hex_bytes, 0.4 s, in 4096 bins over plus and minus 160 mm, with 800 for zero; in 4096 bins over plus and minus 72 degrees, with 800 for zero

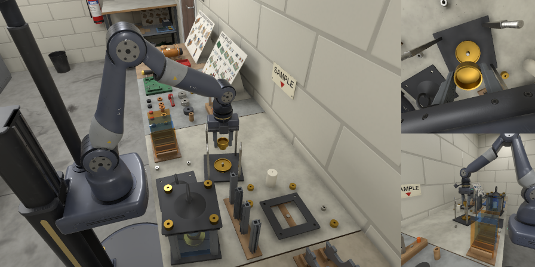R 51 658 751, 0 100 -1, 100 0 2, 45. Base. Camera 1652, -3 63 78, 100 5 0

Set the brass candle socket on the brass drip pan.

8088049E58068007FDAF2800800800
